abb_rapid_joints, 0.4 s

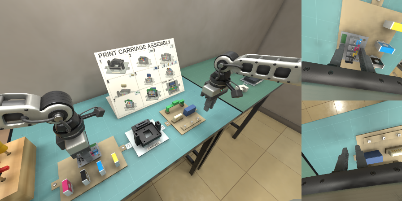R joints 92 70 -102 95 -90 80 -171, 435 -396 64, -1 0 -100, -26 96 0, 19. L joints 97 34 -113 111 -91 70 1, 390 116 41, 0 0 -100, -97 -26 0, 37. Torso joints 420. Base. Camera 121 -26 452, 73 -23 -65, -30 -95 0
T_ROB_R: MoveAbsJ [91.7,70.0,-101.6,94.6,-90.2,80.5,-170.6], vmax, fine, tool0;
T_ROB_R: g_MoveTo 18.9;
T_ROB_L: MoveAbsJ [97.1,34.3,-112.9,111.1,-91.1,70.2,1.0], vmax, fine, tool0;
T_ROB_L: g_MoveTo 37.0;
Set_torso [419.7];
Set_base [0.0,0.0,0.0];

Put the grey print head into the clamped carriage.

T_ROB_L: MoveAbsJ [97.1,34.3,-112.9,111.2,-91.2,70.2,1.1], vmax, fine, tool0;
T_ROB_L: g_MoveTo 0.0;
